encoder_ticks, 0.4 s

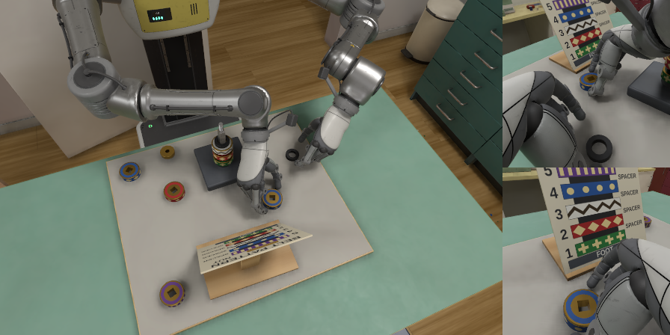R joints 82 19 -65 71 -146 88 -55, 758 78 846, 38 32 -87, 65 -76 0, 40, tips 12 11 130, 16 88 129, 7 47 80, -11 43 71. L joints 50 60 -40 105 92 -57 25, 660 191 865, -25 -44 -86, -87 49 0, 39, tips 13 -13 128, 16 -89 130, 7 -47 80, -11 -43 71. Torso joints 581. Base. Camera 1077 -111 1561, -49 20 -84, 34 94 3
2979,2259,1313,2856,390,3046,1422,40,12,11,130,16,88,129,7,47,80,-11,43,71,2620,2734,1590,3237,3091,1397,2337,39,13,-13,128,16,-89,130,7,-47,80,-11,-43,71,581,0,0,2048

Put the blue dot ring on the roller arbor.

2990,2256,1282,2837,410,3022,1441,29,14,18,123,16,80,124,7,47,80,-11,43,71,2621,2733,1590,3237,3090,1397,2338,39,13,-13,129,16,-89,130,7,-47,80,-11,-43,71,581,0,0,2048
